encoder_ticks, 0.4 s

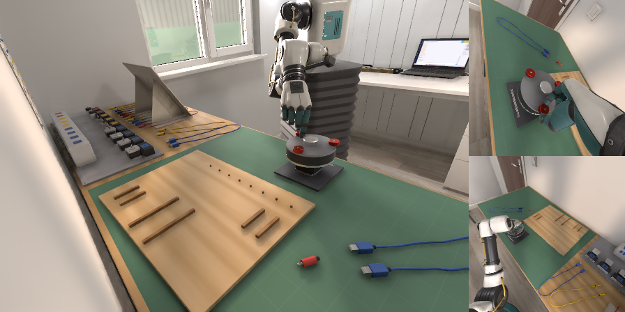R joints 35 18 92 9 -89 13, 582 -369 105, 0 0 -100, 96 -26 0, 10, tips 13 30 124, 15 63 125, 7 45 63, -10 42 56, -22 41 51. Torso joints 353. Base. Camera 1175 -650 387, -87 12 -48, 19 98 -9
2443,2258,3094,2154,1041,2197,10,13,30,124,15,63,125,7,45,63,-10,42,56,-22,41,51,353,0,0,2048

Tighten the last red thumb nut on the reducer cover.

2442,2277,3095,2209,1047,2154,0,20,51,117,19,41,117,7,44,63,-10,42,56,-21,41,51,353,0,0,2048
